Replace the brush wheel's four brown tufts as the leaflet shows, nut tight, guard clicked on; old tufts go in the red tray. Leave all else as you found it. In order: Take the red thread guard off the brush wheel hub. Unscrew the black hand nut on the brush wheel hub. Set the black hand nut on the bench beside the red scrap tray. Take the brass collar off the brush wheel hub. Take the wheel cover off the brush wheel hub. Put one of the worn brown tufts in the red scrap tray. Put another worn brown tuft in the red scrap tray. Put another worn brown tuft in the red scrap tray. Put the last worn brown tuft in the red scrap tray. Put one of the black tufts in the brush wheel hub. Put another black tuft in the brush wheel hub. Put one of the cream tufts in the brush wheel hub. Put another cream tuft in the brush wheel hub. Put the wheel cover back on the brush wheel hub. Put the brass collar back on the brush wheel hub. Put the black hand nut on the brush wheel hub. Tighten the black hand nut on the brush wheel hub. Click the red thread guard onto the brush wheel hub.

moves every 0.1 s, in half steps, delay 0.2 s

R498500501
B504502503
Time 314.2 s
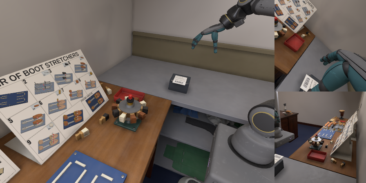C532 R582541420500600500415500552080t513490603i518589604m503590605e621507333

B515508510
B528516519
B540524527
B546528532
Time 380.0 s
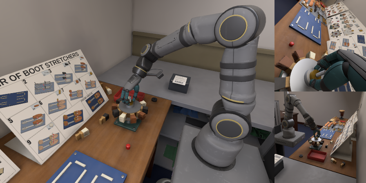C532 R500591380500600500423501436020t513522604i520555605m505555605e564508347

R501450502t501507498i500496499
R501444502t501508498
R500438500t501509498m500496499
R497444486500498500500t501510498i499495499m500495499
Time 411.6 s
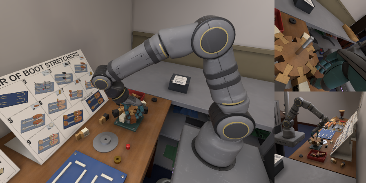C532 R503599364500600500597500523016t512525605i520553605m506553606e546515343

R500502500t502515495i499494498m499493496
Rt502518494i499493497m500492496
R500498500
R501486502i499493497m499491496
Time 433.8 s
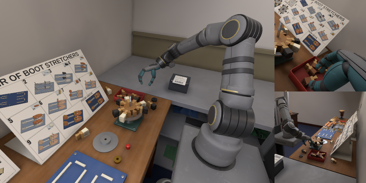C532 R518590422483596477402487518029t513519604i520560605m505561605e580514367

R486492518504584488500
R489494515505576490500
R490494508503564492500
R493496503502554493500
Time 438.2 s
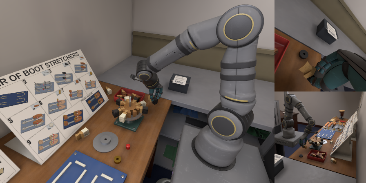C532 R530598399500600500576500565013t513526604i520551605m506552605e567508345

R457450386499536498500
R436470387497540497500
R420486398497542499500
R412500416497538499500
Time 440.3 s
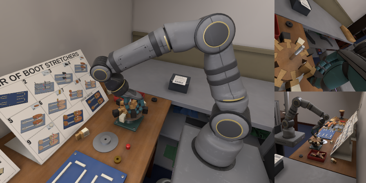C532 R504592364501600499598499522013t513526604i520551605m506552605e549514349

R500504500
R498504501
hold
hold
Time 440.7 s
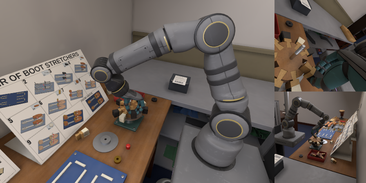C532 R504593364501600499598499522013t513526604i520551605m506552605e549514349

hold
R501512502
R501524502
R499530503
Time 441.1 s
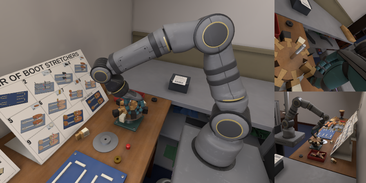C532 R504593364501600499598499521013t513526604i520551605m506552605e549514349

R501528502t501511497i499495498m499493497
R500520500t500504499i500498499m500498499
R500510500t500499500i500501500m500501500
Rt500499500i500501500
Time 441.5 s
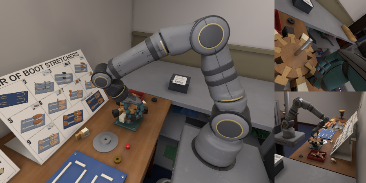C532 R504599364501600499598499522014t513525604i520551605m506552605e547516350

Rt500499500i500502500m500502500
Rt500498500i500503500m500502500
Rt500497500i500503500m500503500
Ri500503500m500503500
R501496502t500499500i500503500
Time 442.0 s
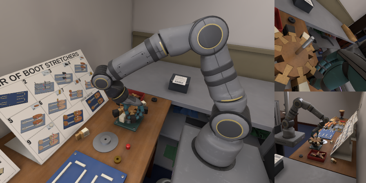C532 R504599364501600499598499522019t513523604i520554605m506555606e547516350

R501478502
R500456504t500498500i500503500m500502500
R491428516500488500500t500493500i500508500m500507500
R483412534500474500500t500487500i500513500m500513500
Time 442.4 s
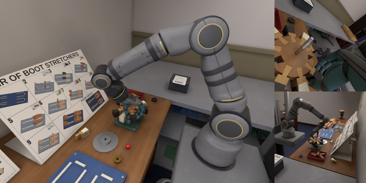C532 R504597364501600499598499522023t513521604i520557605m506558606e548515350

R470416561500454500500t500484500i500516500m500516500
R459432584500438500500
R450454600500426500500
R448470605501422502500
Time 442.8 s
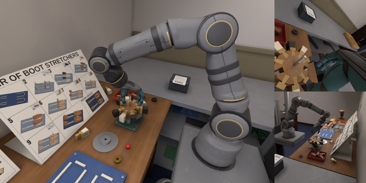C532 R500582372501600499592499540051t513508605i520572606m506572606e551513349

R447484608501418502500
R447494608503418501500
R445504609503418501500
R445512609501418502500
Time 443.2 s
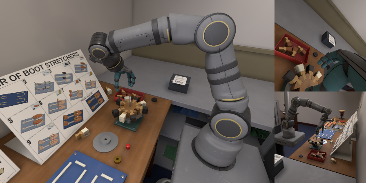C532 R491577388501600499566500575059t513504604i520575605m506575606e551514351

R447520608501418502500e505510541
R447526608501418502500
R446534606501420504500
R448542605499420503500
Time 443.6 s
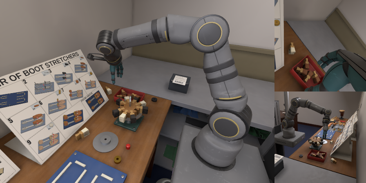C532 R480579410502600500514500599059t513503604i520575605m506576606e551516359

R449552603499422503500
R451562598499426503500
R458574582500438504500
R467578566500450504500
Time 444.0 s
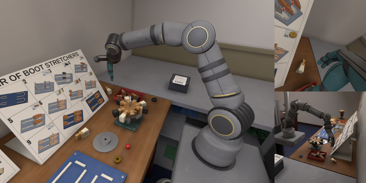C532 R470587429502600499464501593059t513503604i520575605m506576606e549524371

R480572542501468504500
R488560524501482502500
R495536508
hold
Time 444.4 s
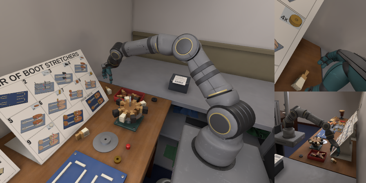C532 R465600440501600500439501579059t513503604i520575605m506576606e547535381

R500504500
hold
hold
R497516499
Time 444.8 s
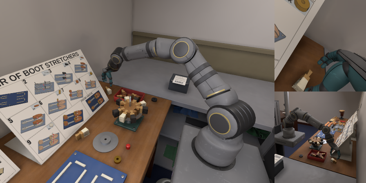C532 R465603441501600500438501578059t513503604i520575605m506576606e547536382

R495532498
R495548498
R497552499500502500500
R498544501e495520508
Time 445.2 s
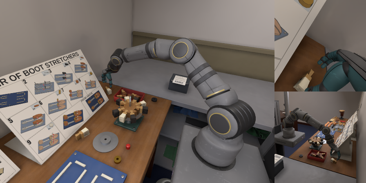C532 R464607441500600500438501578059t513503604i520575605m506576606e545537382

R500532500t500504500i500497500m499497500
R501518502t500506500i500495500m499495500
Rt500506500
Rt500505500i500495500m500495500
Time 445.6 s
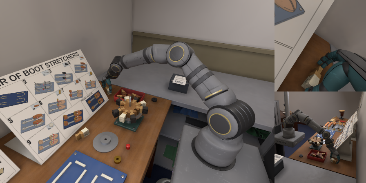C532 R464615441500600500438501579056t513505604i520574605m505574606e544540383

R500500500t500505500i500495500m500495500
Rt499500500i500495500m500495499
Rt500504500i500499500m500499499
Rt500512499i499497500m500496499
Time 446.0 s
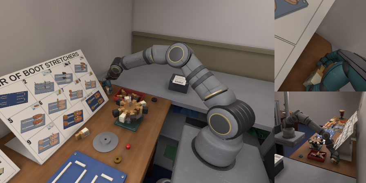C532 R464615441500600500438500579047t513509604i520569605m505569606e544540383

Rt501519498i499495500m500494499
Ri499493500m500493499
R500496500t501517497i499491499m500490498
R502478499i499492499m500487498
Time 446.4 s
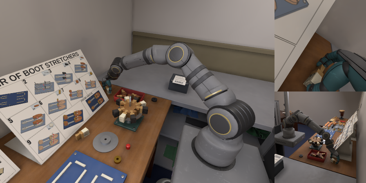C532 R464615441500600500438501579044t513512605i520567606m505570605e544540383

R509458495500504500500t500516497i499496499m501485497
R533436481501512502500
R560426466500524500500
R589432451500534500500
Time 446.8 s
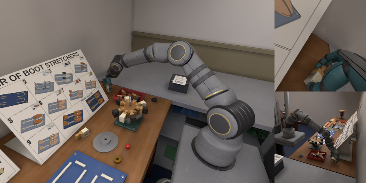C532 R466609439500600500441500580040t514514604i520561605m505571606e546536381

R604446441497542499500
R614464435497544499500
R618476434499546498500
R617490432499548498500
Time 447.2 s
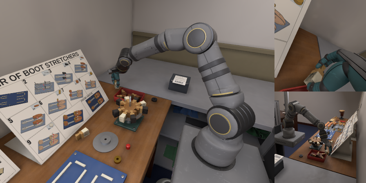C532 R483598429499600500461500592040t514514604i520561605m505571606e555518367

R617498432499548498500
R618510434497548499500t499516497i500499500
R618520434497546499500
R614534435499546498500
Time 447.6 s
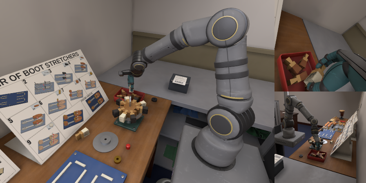C532 R505597417499600500490500600040t514514604i520561605m505571606e564509351

R606548441499542498500
R583562454499534498500
R558570467497522499500
R530562484499512498500
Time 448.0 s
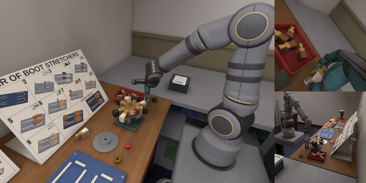C532 R525605406499600500517500599040t514514604i520561605m505571606e570507343

R512548493t499512498i499500500m500489498
R502528499t500504500i499500500m500496500
Rt500499500i500501500m500501500
Rt500499500i500501500
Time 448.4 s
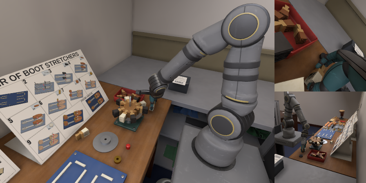C532 R529615404500600500522500598040t514513604i520562605m505572606e566508347

Rt500498500i500502500m500502500
Rt500498500i500503500m500502500
R498500501t500494500i500508500m500505500
Rt499492500i500511500m500506499
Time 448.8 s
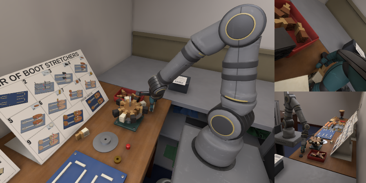C532 R529615404500600500522501598045t514511605i520563605m505574606e566508348

Rm501503499
Rm501499500
R500496500i500502500m500497500
R500480500m500497500
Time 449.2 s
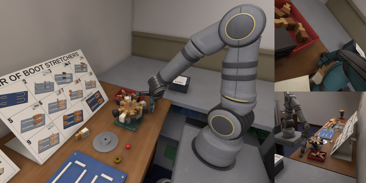C532 R528615404500600500522501598059t513504605i520574605m505578605e566508348

R501460502500504500500
R501438502500520500500
R500428500500544500500t500503500i500496500m500497500
R499438496498570501500t500508500i500491500m500492500
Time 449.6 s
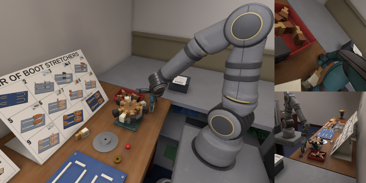C532 R529609404499600500526500597059t513503605i520575605m505575605e569507344

R499454496498592501500t500512500i500487500m500488500
R499474496499604498500t500511500i500492500m500488500
R499486496499608498500t500505500i500495500m500495500e454520565
R499498496499606498500t500503500i500497500m500496500e455526568
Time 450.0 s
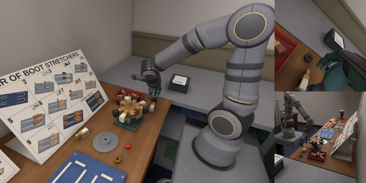C532 R529599403499600500571501570038t513513605i520563605m505564605e566508346

R501506497499606498500t500503500
R501520497499606498500t500502500i500499500
R501534497500600500500t500508499i499496500m500495499
R499552498500578500500t500502500i499500500m500499500
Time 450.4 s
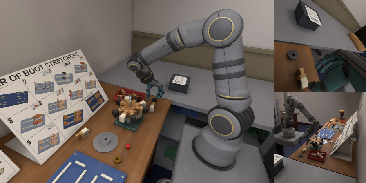C532 R528600402499600500600501509031t513517605i520561605m505561605e558513359

R499564498500554500500i500501500m500501500
R500560500500528500500t500498500i501501500
R500546500t500502500i501498500m500497500
R500526500t500505500i500496500m500495500
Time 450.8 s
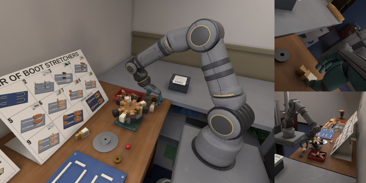C532 R528611402500600500595500469028t513519604i520560605m505560605e553519367

R500512500i500496500
Rt500504500i500496500m500495500
Rt500504500i500496500m500495500
Rt500504500i500496500m500495500
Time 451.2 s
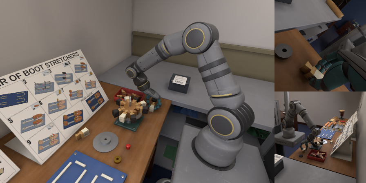C532 R528614402500600500595501469019t513524604i520556605m505555605e552521368

Rt500499500i500496500m500501500
Rt500501499i500499500m500499499
Rt500508498i499498499m500496498
Rt501515496i499496499m500493498
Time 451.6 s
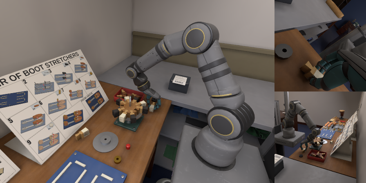C532 R529614402499600500595501469017t513524605i520553605m505553605e552520368

R500496500t502518495i499493498m499491497
R500480500
R499458498t501516495i499492497m499490496
R495426493500492500500e524474474
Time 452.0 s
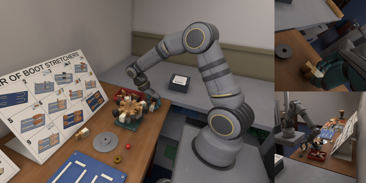C532 R529613402500600500595501469013t513527604i520553605m505553606e552520367

R491404482499480498500m500491496e529466459
R481398462499458498500e532462443
R470408443499440498500
R462430429499424498500
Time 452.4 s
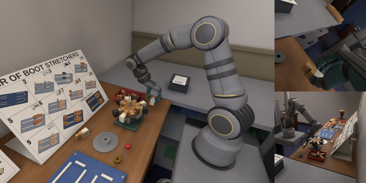C532 R527597399500600500598500481013t513526605i520552605m505552605e557514360

R460452423497418499500
R459472419497414499500
R459488419497414499500
R461500425499420498500
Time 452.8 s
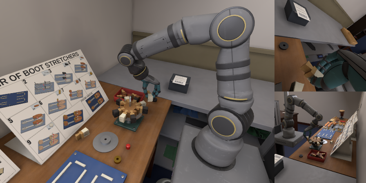C532 R520587385500600499595500531013t513526605i520552605m505552605e562509348

R466510434498430501500
R474516450498446501500
R483520466498462501500
R490514485500480500500
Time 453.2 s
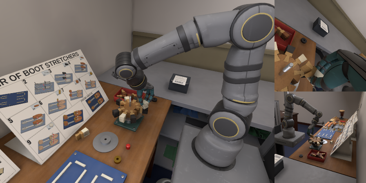C532 R514588372501600499571500571013t513526605i520552605m505552605e566507340

hold
R498500501
hold
hold
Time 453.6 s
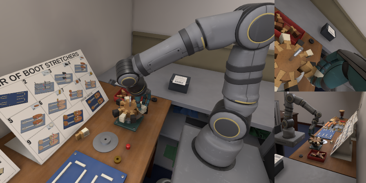C532 R512590369501600500564500577013t513526605i520552605m505552605e566507340

R498504501497498497500
R496506500i499494498
R496508500497498497500
R498508501
R501506502
R501506504
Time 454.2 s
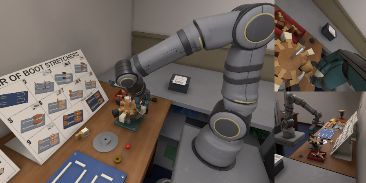C532 R512591369503600498563500577013t513526605i520552605m505552605e565508341

R501504504
R503504503
R501504502
R500504500
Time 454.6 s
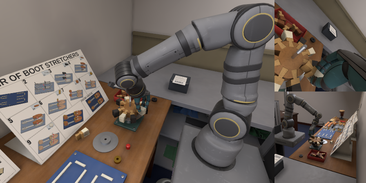C532 R512592369503600498563500577013t513526605i520552605m505552605e564508341

hold
hold
hold
R499512503
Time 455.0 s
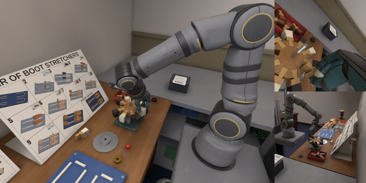C532 R512593369503600498563500577013t513526605i520552605m505552605e564508341

R499526503
R499532503
R501528502t500512496i500495499m499493497
R500518500t500504499i500498500m500498499
R498510501t500499500i500501500m500501500
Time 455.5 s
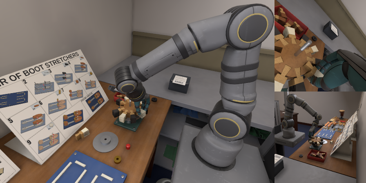C532 R512597370503600498563500577013t513526605i520552605m505552605e562508343

Rt500499500m500501500
Rt500498500i500502500m500502500
R501500502t500498500i500503500m500502500
Rt500497500i500503500m500503500
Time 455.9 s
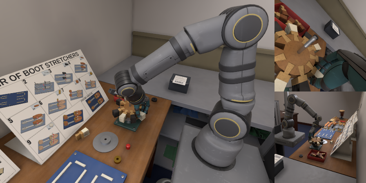C532 R512599369503600498563500577017t513524605i520554605m505554606e561509343

hold
R501496502i500502500
R499478503i500502500
R494454500500496500500t500498500i500504500m500502500
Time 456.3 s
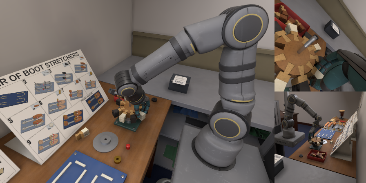C532 R512599369503600498563500577022t513522605i520556605m505557606e561509343

R474430495500480500500t500497500m500503500
R449420489500460500500
R418434482501438502500
R398458479501422502500
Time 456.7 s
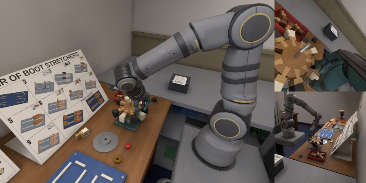C532 R509590369503600498557500582027t513520605i520560605m505559606e565507340

R386484477501414502500
R381500475501410502500
R381514475499410503500
R381524475500410504500
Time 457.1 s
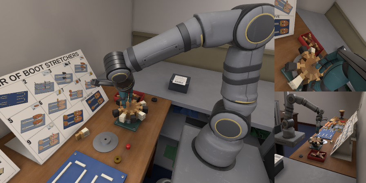C532 R491583365503600500512500599029t513519605i520560605m505560606e561508341

R384536478498412505500e458518535
R388546476497414503500
R400558480497424503500
R416566483499436503500
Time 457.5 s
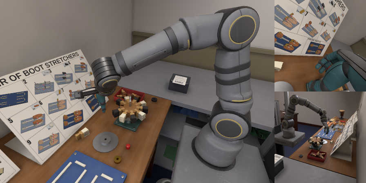C532 R469588360502600501457500590029t513519605i520560605m505560606e553512347

R444566489499456503500
R468558495499474503500
R486538497499488503500
hold
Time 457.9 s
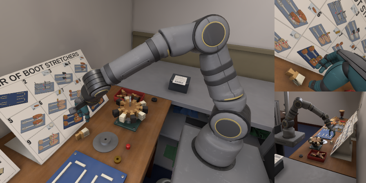C532 R455599357501600500427501569029t513519605i520560605m505560606e545517352

hold
hold
R501514502498498501500
R502530499498494501500
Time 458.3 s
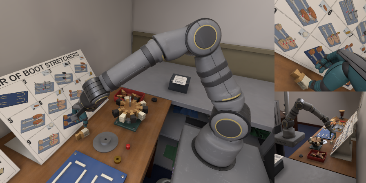C532 R454602356500600500425500566029t513519605i520560605m505560606e544518352

R502546499
R502552499500496500500
R500544500
R500532500500498500500t500504500i500498501m500496500
